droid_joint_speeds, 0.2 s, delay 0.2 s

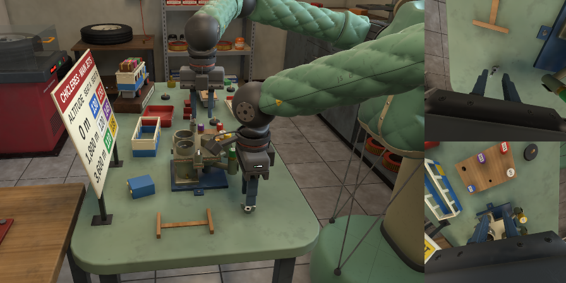R joints 105 11 -98 85 -75 86 -10, 781 166 136, 0 0 -100, -99 11 0, 31. L joints -40 127 26 112 111 -63 38, 702 420 48, 0 0 -100, 1 -100 0, 32. Torso joints 508. Base. Camera 854 1016 496, -11 -88 -46, -99 11 1

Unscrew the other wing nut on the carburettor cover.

[-0.01, -0.13, -0.01, -0.19, 0.02, 0.02, 0.16, 0.71, 0.00, 0.00, 0.00, 0.00, 0.00, 0.00, 0.00, 0.71, 0.000, 0.000, 0.000, 0.00]
